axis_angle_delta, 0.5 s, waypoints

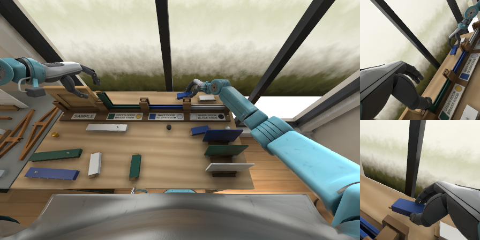R 665 -53 65, 5 54 -84, 99 7 10, 30, tips 15 23 124, 23 66 125, 6 71 125. L 483 337 263, 19 -8 -98, -91 37 -20, 49, tips 15 -14 124, 24 -79 125, 7 -79 125. Base. Head 0 56. Camera 132 0 572, 56 0 -83, 0 -100 0

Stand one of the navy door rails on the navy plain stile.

right position: -2.3 0.8 17.4; rotation: -0.50 -0.59 0.64 32.7; gripper: 1.6; thumb: 0.1 1.6 -0.4; index: -0.1 -0.5 -0.1; middle: 0.0 -0.9 -0.3
left position: 0.0 0.0 0.0; gripper: 5.0; thumb: 0.0 0.1 0.0; index: 0.0 0.0 0.0; middle: 0.0 0.0 0.0
base: 0.0 0.0 0.0
